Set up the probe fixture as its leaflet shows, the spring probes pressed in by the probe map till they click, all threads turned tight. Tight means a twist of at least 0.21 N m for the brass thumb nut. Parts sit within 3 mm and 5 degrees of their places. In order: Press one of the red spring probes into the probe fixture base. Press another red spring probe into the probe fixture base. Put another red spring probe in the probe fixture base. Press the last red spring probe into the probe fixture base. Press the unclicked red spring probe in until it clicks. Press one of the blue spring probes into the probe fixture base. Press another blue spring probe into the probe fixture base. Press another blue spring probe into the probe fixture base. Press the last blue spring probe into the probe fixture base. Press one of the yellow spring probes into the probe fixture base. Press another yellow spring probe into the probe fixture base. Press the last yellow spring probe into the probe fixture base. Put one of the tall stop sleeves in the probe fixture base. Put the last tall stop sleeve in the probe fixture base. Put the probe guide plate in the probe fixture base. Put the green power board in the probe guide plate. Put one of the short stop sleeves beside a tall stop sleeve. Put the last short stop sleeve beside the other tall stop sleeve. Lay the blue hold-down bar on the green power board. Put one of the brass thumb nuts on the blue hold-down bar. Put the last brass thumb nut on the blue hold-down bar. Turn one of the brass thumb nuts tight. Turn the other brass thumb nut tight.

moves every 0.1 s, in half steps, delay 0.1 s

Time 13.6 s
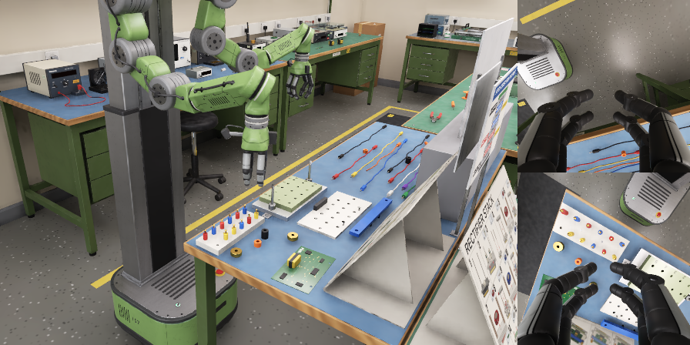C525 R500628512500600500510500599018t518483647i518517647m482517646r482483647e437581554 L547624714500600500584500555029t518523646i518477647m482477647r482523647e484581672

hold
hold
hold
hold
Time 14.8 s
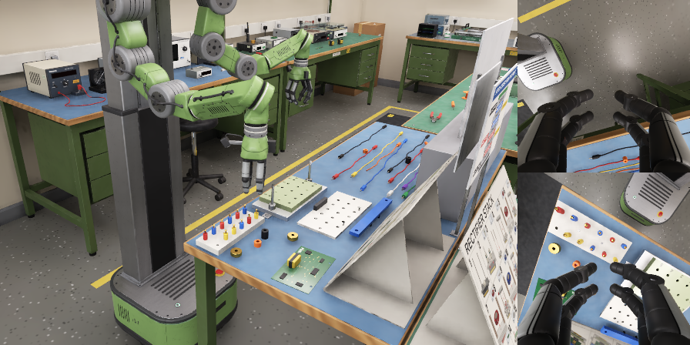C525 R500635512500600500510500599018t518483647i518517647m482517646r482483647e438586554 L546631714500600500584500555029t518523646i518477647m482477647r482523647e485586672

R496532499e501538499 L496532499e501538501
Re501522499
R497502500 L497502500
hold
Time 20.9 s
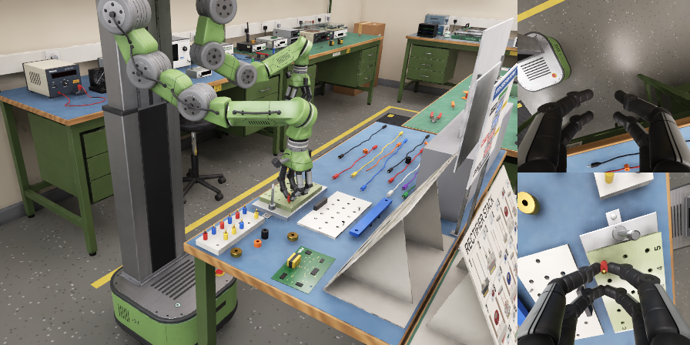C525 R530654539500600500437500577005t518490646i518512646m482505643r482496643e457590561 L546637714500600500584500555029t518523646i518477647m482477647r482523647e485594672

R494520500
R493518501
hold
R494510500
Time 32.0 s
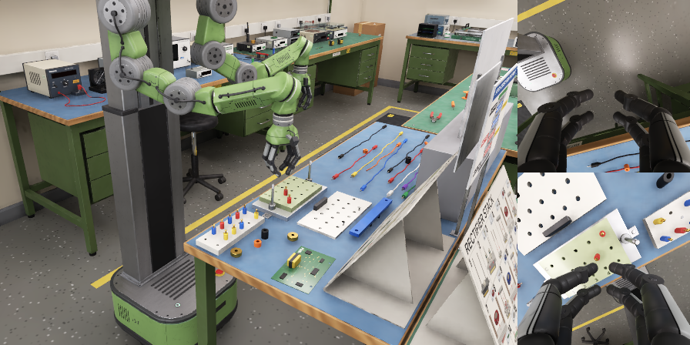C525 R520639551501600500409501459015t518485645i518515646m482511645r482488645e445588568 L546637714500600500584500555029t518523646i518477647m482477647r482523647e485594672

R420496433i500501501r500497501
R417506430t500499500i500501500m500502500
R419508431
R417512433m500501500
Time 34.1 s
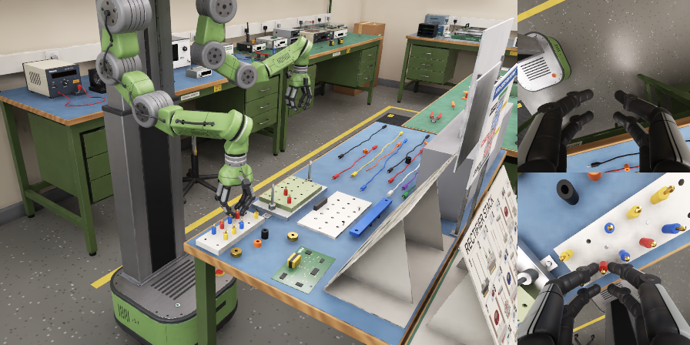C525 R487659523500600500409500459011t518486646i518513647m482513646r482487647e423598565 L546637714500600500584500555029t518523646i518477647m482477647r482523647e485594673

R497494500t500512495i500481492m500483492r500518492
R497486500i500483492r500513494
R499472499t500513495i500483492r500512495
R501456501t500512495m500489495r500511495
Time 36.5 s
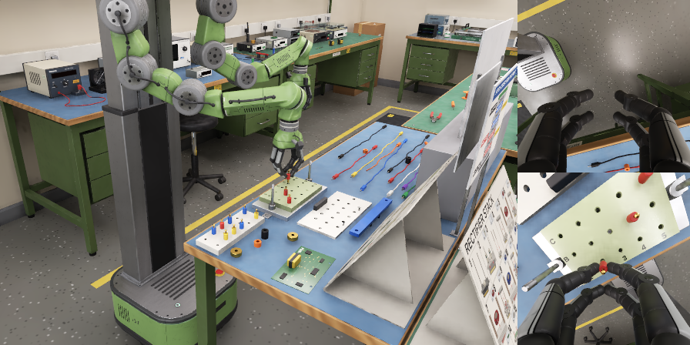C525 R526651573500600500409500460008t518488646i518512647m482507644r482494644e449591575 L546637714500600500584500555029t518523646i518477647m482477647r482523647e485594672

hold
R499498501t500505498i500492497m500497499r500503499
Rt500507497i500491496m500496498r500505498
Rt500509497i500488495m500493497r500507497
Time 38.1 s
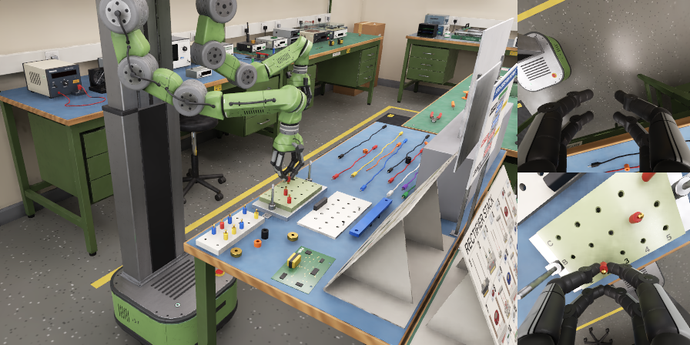C525 R526654573500600500409500459005t518490645i518511646m482505644r482495644e449591575 L546637714500600500584500555029t518523646i518477647m482477647r482523647e485594672

R494518500
hold
hold
hold
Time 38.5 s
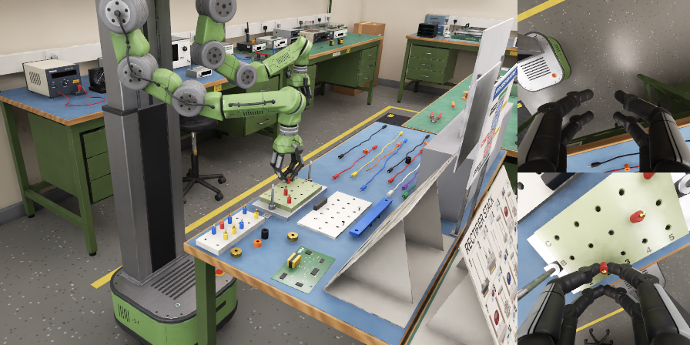C525 R526655573501600499409500460005t518490645i518511646m482505644r482495644e449592575 L546637714500600500584500555029t518523646i518477647m482477647r482523647e485594672

R493510499t500513495i500480491m500484492r500516492
R493506499t500499500i500499500m500499500r500501500
R496504499i500501500m500501500r500499500
R496498499t500499500i500501500m500501500r500499500
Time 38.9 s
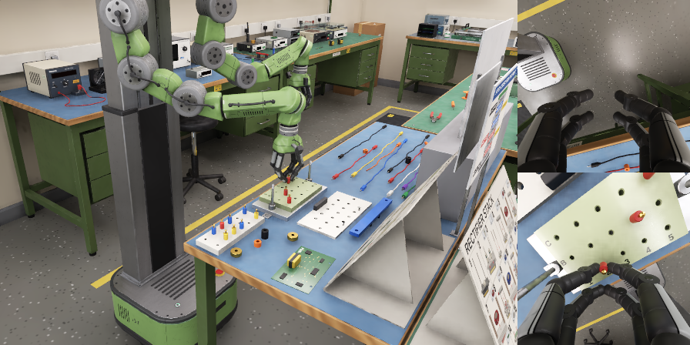C525 R526654573500600499409500459008t518488646i518512646m482506645r482494645e449592575 L546637714500600500584500555029t518523646i518477647m482477647r482523647e485594673

R496478499t500499499i500501499m500501499r500499499
R492458494t500498499i500502499m500502499r500498499
R473460470t500498499i500503499
R451476442i500503501m500505501r500495501
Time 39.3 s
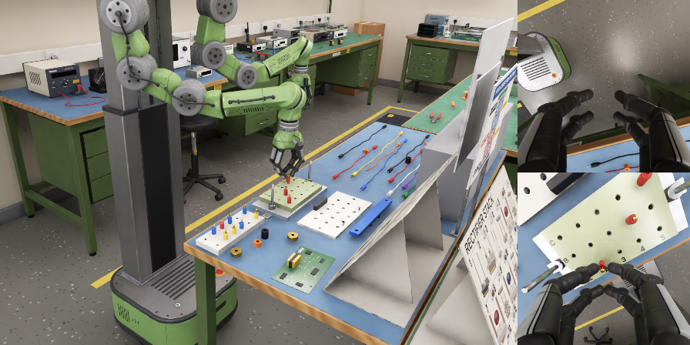C525 R525649572500600500409500459012t518486645i518514646m482508644r482492644e448591575 L547637714500600500584500555029t518523646i518477647m482477647r482523647e485594672

R437490422500500500500t500499501i500502501m500506502r500493502
R433498414t500499501m500506502r500493502
R432502413t500499501m500505501
R430500412m500503501r500497501
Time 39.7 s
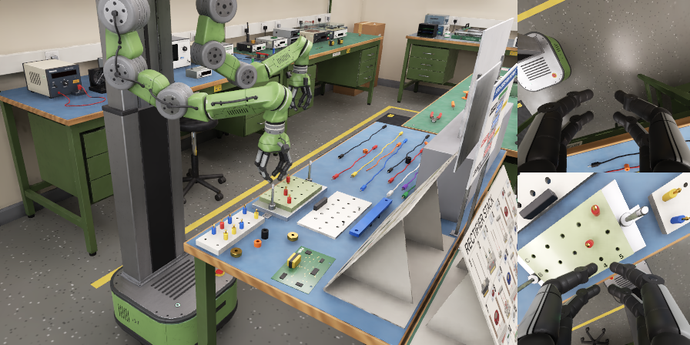C525 R513648556501600500409501459016t518484646i518517647m482514646r482486646e438593571 L546637714500600500584500555029t518523646i518477647m482477647r482523647e485594672

R432500413t500499501
R432500413
R432500413r500499500
R430500412
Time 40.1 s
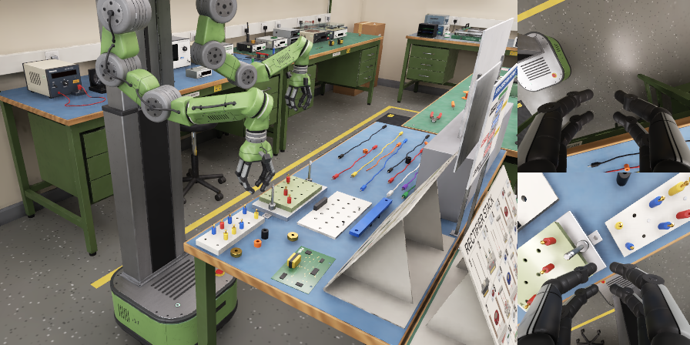C525 R499648537501600500409501459018t518483647i518517647m482516646r482484646e429594567 L547637714500600500584500555029t518523646i518477647m482477647r482523647e485594673

R430502412
R432500413
R430502414
R434506419
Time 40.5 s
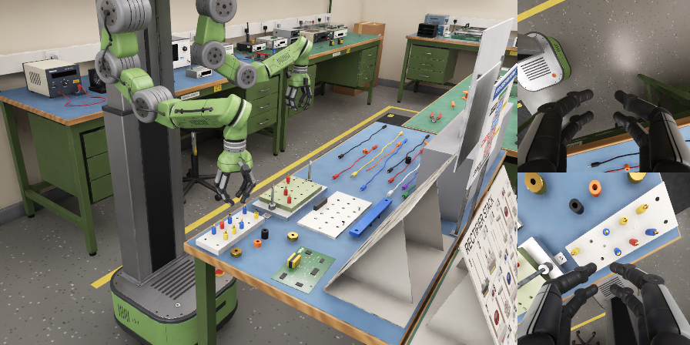C525 R485648519501600501409501459018t518483647i518517647m482517646r482483646e423594564 L546637714500600500584500555029t518523646i518477647m482477647r482523647e485594673

R455528443
R476550470
R490550490
R496538499
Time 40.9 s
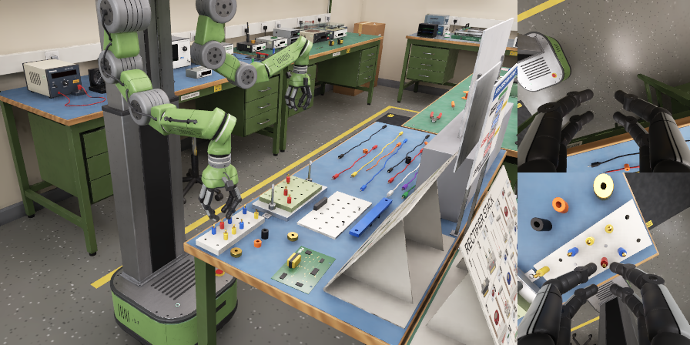C525 R477653509500600501409500459018t518483647i518517647m482517646r482483646e421595561 L546637714500600500584500555029t518523646i518477647m482477647r482523647e485594673

R499520501
R499506501
hold
hold
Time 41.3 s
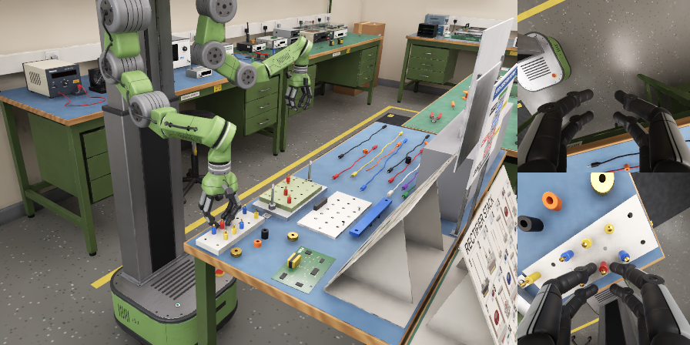C525 R477659509500600500409500459018t518483647i518517647m482517646r482483646e421597562 L546637714500600500584500555029t518523646i518477647m482477647r482523647e485594673

R497498500t500506500i500495500m500495500r500504500
hold
Rr500504500
Rt500503499i500496499m500497499r500503499
Rt500507496i500490495m500491496r500509496
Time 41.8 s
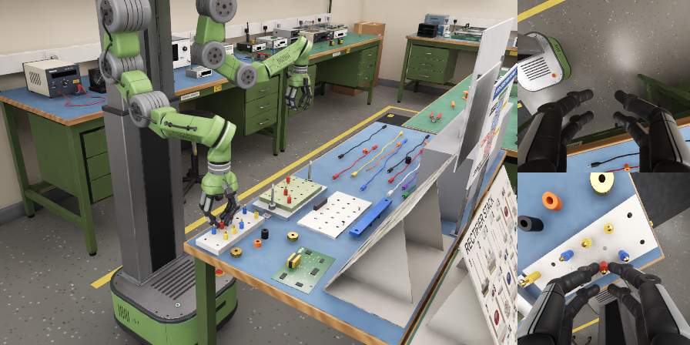C525 R477658509500600500409500459010t518488647i518514647m482512646r482487646e421597562 L546637714500600500584500555029t518523646i518477647m482477647r482523647e485594673

R497498500t500510495i500485493m500487494r500513494
R497494500t500509496i500487494m500490496r500510496
R497486500t500510495i500485493m500492496r500508496
R499470501t500511495i500484493m500491496r500509496
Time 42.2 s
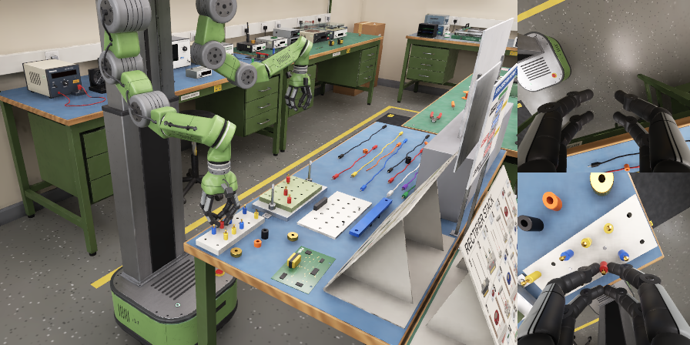C525 R477658509500600500409500459007t518489646i518512646m482506643r482493643e421597562 L546637714500600500584500555029t518523646i518477647m482477647r482523647e485594673

R499450501t500512495i500483493m500490496r500510496
R501422501m500490495
R507404507
R528408526501502501500
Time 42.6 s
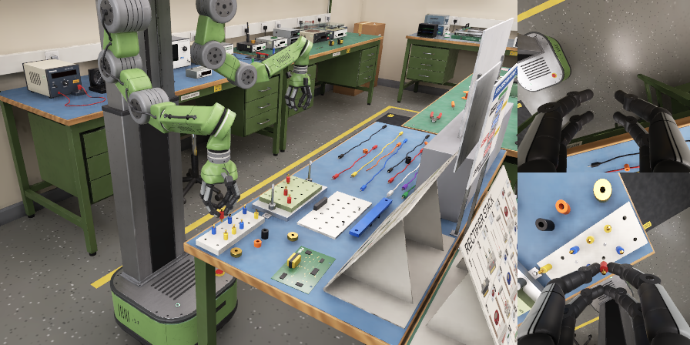C525 R477648509500600500409500459007t518489646i518512646m482505644r482494644e421594562 L546637714500600500584500555029t518523646i518477647m482477647r482523647e485594673

R553430549501506501500t500510495i500484493m500492496r500508496
R573458563501508501500t500510496i500485494m500493497r500507497
R583482573501510501500t500509496i500486494m500494497
R586492576501510499500r500506497
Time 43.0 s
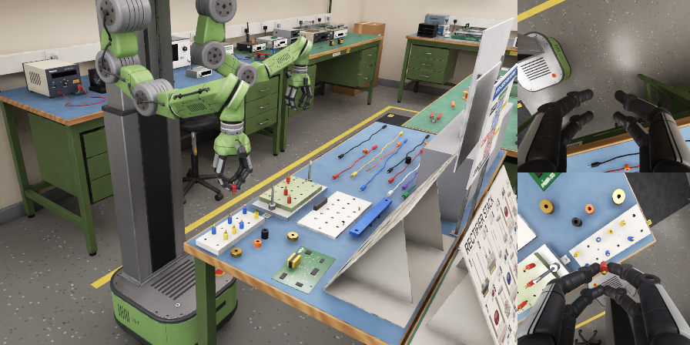C525 R487633518500600500407500463007t518489646i518512646m482505644r482494644e426587562 L546637714500600500584500555029t518523646i518477647m482477647r482523647e485594673

R586494576501510499500i500487495
R584492574501510499500t500508497m500494498r500505498
R583492576500508497500
R583494576500508497500
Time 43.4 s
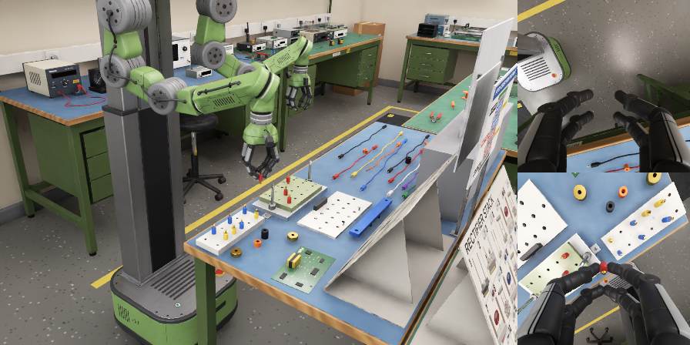C525 R505632534499600500405499469007t518489646i518512646m482506644r482494644e437586563 L547637714500600500584500555029t518523646i518477647m482477647r482523647e485594673

R584494574501510499500i500488495m500495498
R586492576501510499500i500489496m500496498r500504498
R586492576500510497500t500507497i500490496m500497498
R584494574500510497500i500491497m500498499r500503499
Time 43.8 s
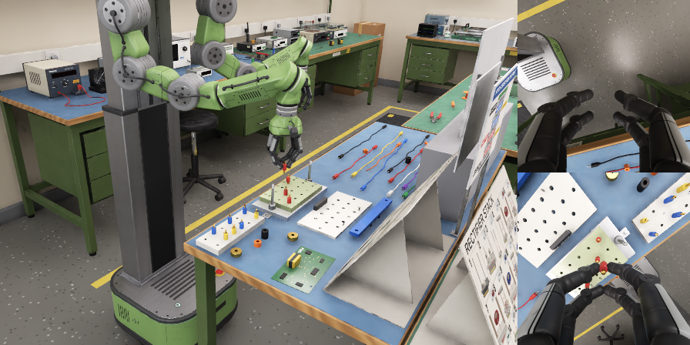C525 R524631550499600500403499476007t518489646i518512646m482506644r482493644e451584566 L547637714500600500584500555029t518523646i518477647m482477647r482523647e485594673

R583498573501510496500r500502499
R577518567501508496500r500503499
R566544559500506497500i500490496
R542572537500504497500
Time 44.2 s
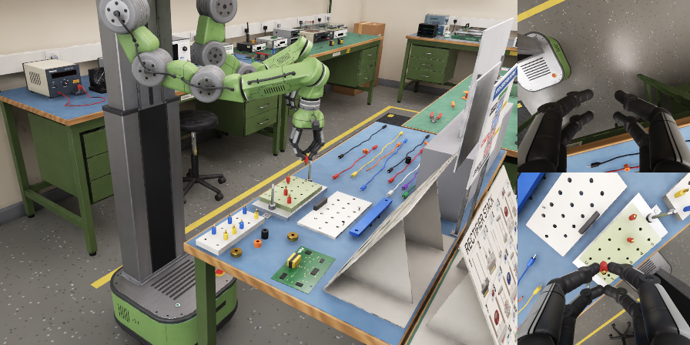C525 R541632565499600500402499482008t518489646i518512647m482506644r482493644e465578572 L547637714500600500584500555029t518523646i518477647m482477647r482523647e485594672

R517586514
R500576500
R497550497
R496524496
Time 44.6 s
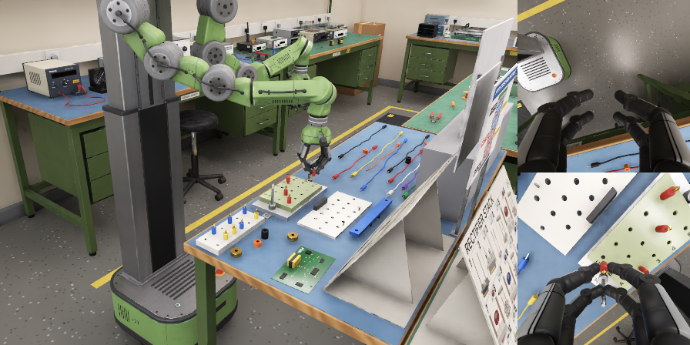C525 R547647570499600499401499484008t518489646i518512646m482506644r482493644e471579574 L547637714500600500584500555029t518523646i518477647m482477647r482523647e485594672

R496508499
hold
hold
R499502499t501508496i500487494m500494497r500506497
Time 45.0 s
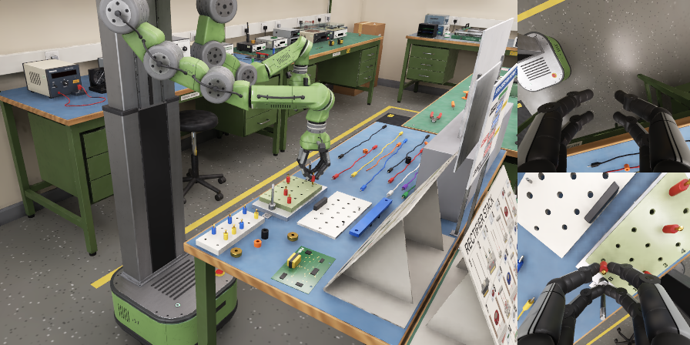C525 R547650570500600500401500484008t518489646i518512646m482506644r482493644e470580574 L546637714500600500584500555029t518523646i518477647m482477647r482523647e485594672

R499506499t501516492i500476487m500483490r500517491
R499508499t500525486i500465478m500472482r500528482
R499508499i500465478m500472482
R497508497t500525486i500465478r500527482
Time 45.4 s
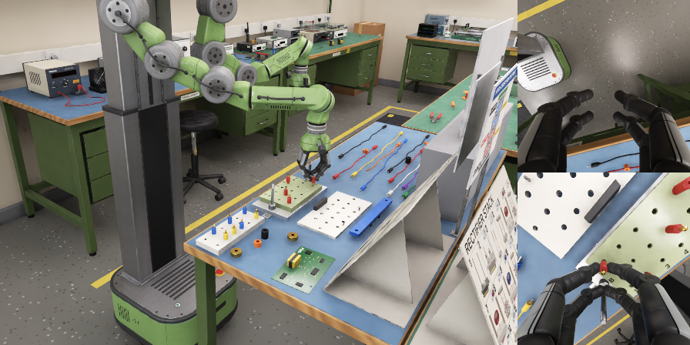C525 R547652570500600500401500484006t519489646i518511646m482505643r482495643e471580574 L547637714500600500584500555029t518523646i518477647m482477647r482523647e485594672

R497506497
R496508499
R496512499
R496518499
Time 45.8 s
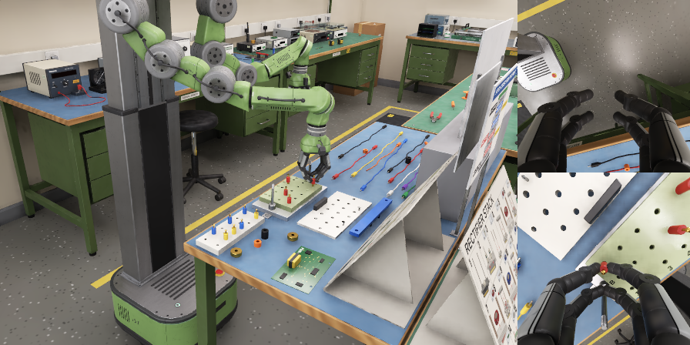C525 R548653570500600500401500484006t518490646i518511645m482505643r482495643e471580574 L546637714500600500584500555029t518523646i518477647m482477647r482523647e485594672

R496518499
R494518500
hold
hold
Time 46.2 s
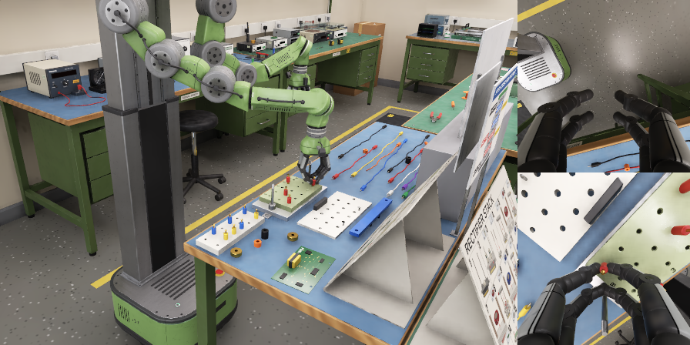C525 R548654570501600499401501484005t519490646i518511645m482505643r482495643e471580574 L546637714500600500584500555029t518523646i518477647m482477647r482523647e485594672

hold
R492510500
R492504500
R492508500
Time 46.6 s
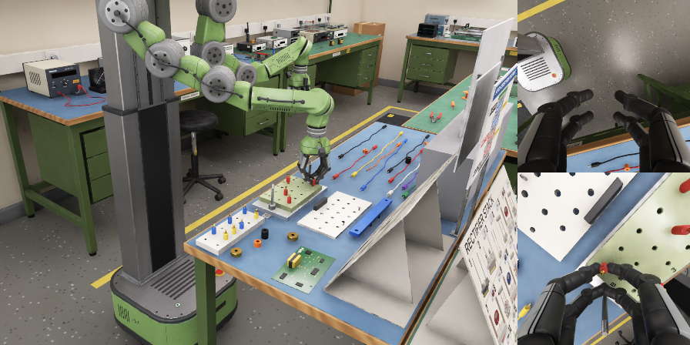C525 R548654570501600499401501484005t519490646i518511645m482505643r482495643e471580574 L546637714500600500584500555029t518523646i518477647m482477647r482523647e485594672

R492512500
R490516501
R492520500
R492520500
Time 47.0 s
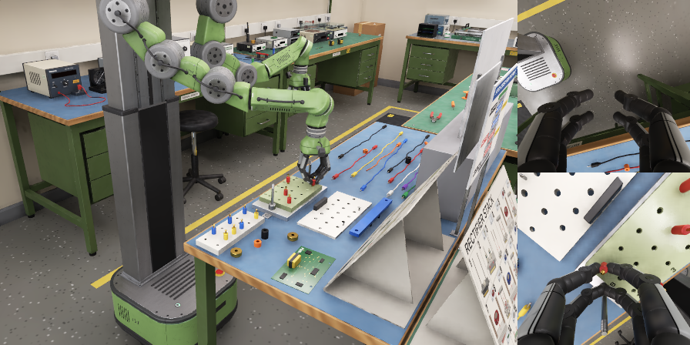C525 R548654570501600499401501484005t519490646i518511645m482505643r482495643e471580574 L546637714500600500584500555029t518523646i518477647m482477647r482523647e485594672

hold
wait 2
R493508499t500519490i500473486m500479487r500521487
R493506499t500507497i500490496m500492496r500508496
R493502499t500499500i500500501m500501500r500499500
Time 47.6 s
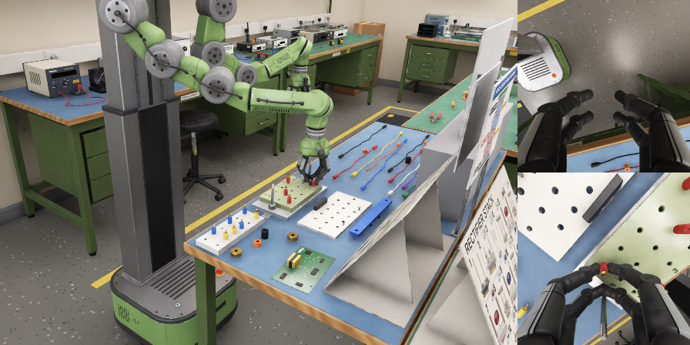C525 R547655570501600499401501484006t519490646i518511645m482505643r482495643e471580574 L546637714500600500584500555029t518523646i518477647m482477647r482523647e485594672

R493498499t500499500i500501500m500501500r500499500
R494480500t500499500i500501500m500501500r500499500
R494458500t500499500i500502500m500502500r500498500
R497430500t500495500i500506500m500507501r500494501
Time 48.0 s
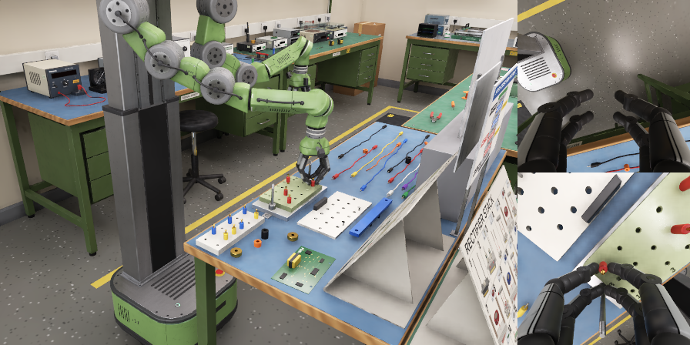C525 R547654570500600499401500484011t519487646i518513646m482507644r482492644e470581574 L547637714500600500584500555029t518523646i518477647m482477647r482523647e485594672

R492414500t500494500m500509502r500491502
R476410504m500509502r500491502
R455420508i500503501m500507502r500493502
R429456511t500499500m500505501
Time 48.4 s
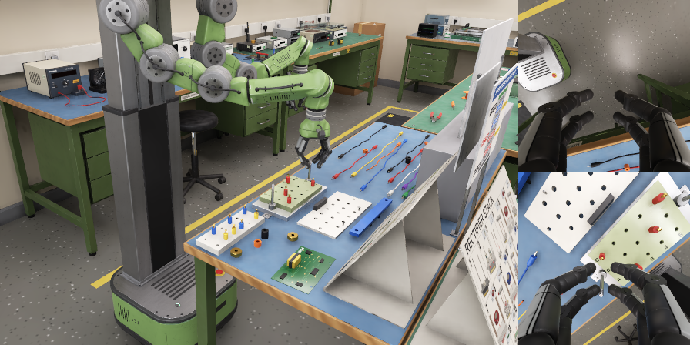C525 R545638570501600500401501484021t519481646i518518646m482515645r482485645e467580574 L546637714500600500584500555029t518523646i518477647m482477647r482523647e485594672

R412498513r500497501
R422544512
R449572508
R476580504
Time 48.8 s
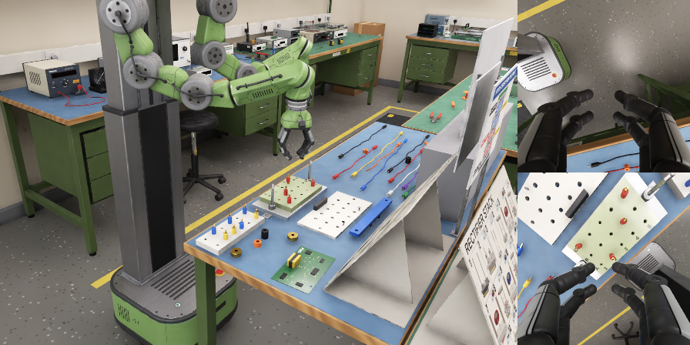C525 R530636573501600500401501484023t519481646i518520647m482519646r482481647e454587575 L546637714500600500584500555029t518523646i518477647m482477647r482523647e485594672

R491570503
R497552500
R497534500
R496518499
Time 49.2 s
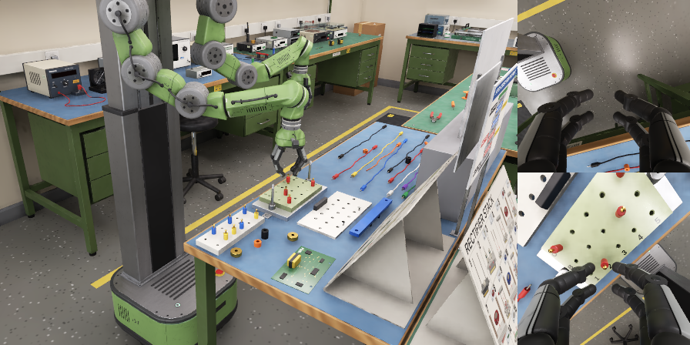C525 R528651573500600500401500484024t519480646i518520647m482520646r482480647e451593575 L547637714500600500584500555029t518523646i518477647m482477647r482523647e485594673

hold
hold
hold
R497498500t500502500i500497500m500498500r500503500
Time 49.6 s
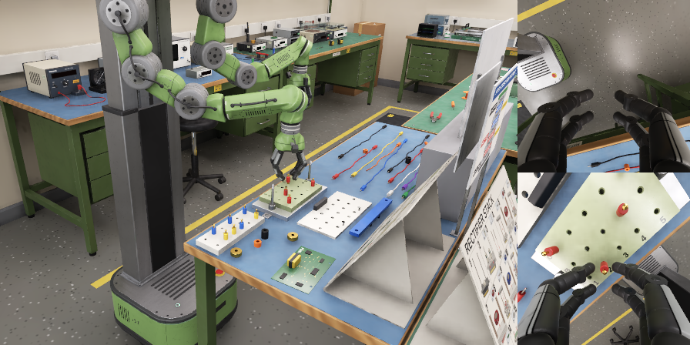C525 R527653573500600500401500484024t519480646i518520647m482520646r482480647e450594575 L546637714500600500584500555029t518523646i518477647m482477647r482523647e485594672

R496498501t500504500i500495500m500496500r500505500
Ri500495500r500505500
Rt500504500i500495500m500496500r500505500
Rt500504500i500495500m500496500r500505500
Rt500504500m500496500
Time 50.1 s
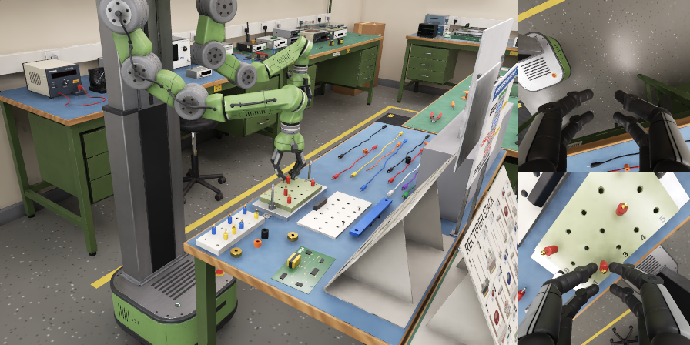C525 R527653573500600500401500484015t519485646i518515647m482516646r482485647e450594576 L547637714500600500584500555029t518523646i518477647m482477647r482523647e485594672

Rt500501500i500497499r500503499
Rt500505498i500490496m500492497r500509496
Rt500510496i500484493m500486494r500515493
Rt500512495i500483492m500485493r500515493
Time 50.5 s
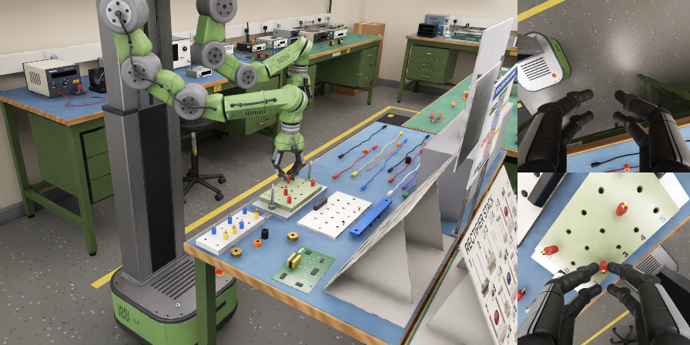C525 R527653573500600500401500484010t519487647i518513647m482512646r482489646e450594576 L547637714500600500584500555029t518523646i518477647m482477647r482523647e485594672

Rt500513494i500482492m500488494r500512494
Rt500512495r500511495
Rt500514493i500479490m500486493r500514493
Rt500522488i500469482m500475485r500525485
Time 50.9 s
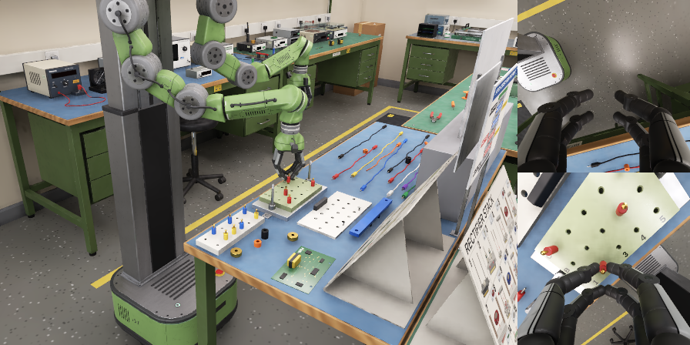C525 R527653573500600500401500484007t519488646i518511646m482507644r482495643e450594576 L547637714500600500584500555029t518523646i518477647m482477647r482523647e485594672

R499498501t500525486i500465478m500471482r500528482
R499500501t500525486m500471481r500528481
R499502501i500465478
R497506500
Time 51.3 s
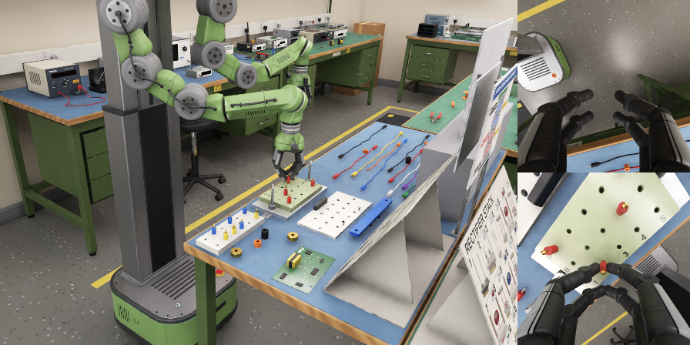C525 R527653573500600500401500484006t519489646i518511646m482506644r482496643e450594576 L546637714500600500584500555029t518523646i518477647m482477647r482523647e485594672

R497510500
R496516499
R494522500
hold
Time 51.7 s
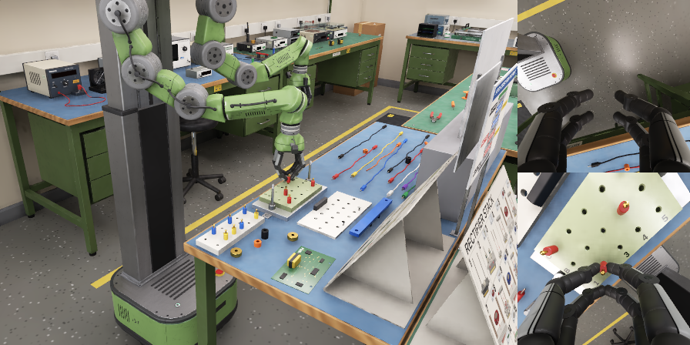C525 R527654573501600499401501484005t519489645i518510645m482506644r482496643e450594576 L546637714500600500584500555029t518523646i518477647m482477647r482523647e485594672

R494516500
hold
hold
R494506500
R493504499
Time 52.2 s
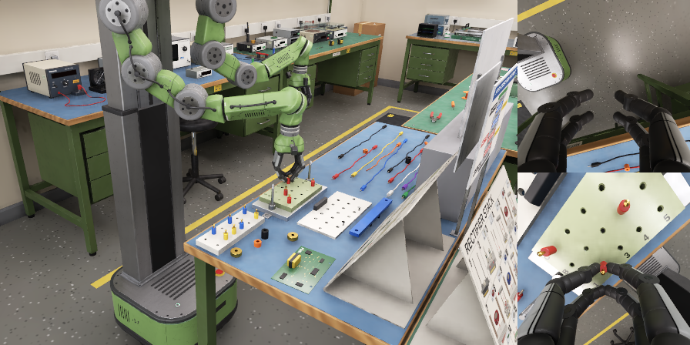C525 R527655573501600499401501484005t519489645i518510645m482506644r482496643e450595576 L546637714500600500584500555029t518523646i518477647m482477647r482523647e485594672

R494506500
R494508500
R493514501
R493520501
